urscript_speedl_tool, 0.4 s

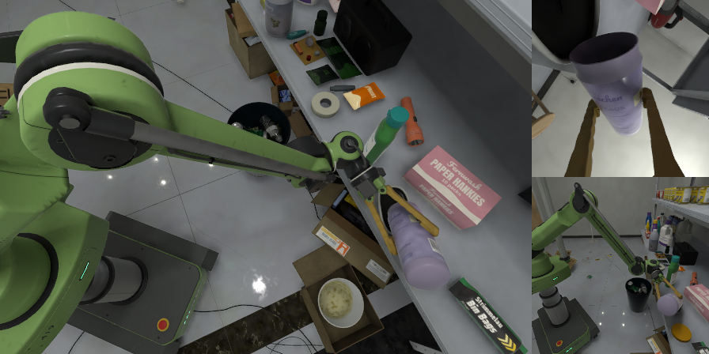R 330 628 103, 57 15 -81, 65 -69 33, 80. Camera 739, 0 93 38, 100 0 0

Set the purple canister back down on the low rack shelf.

speedl(in_tool([-0.010, 0.008, -0.007, 0.02, 0.04, 0.02]), a=5)
rq_move(66)
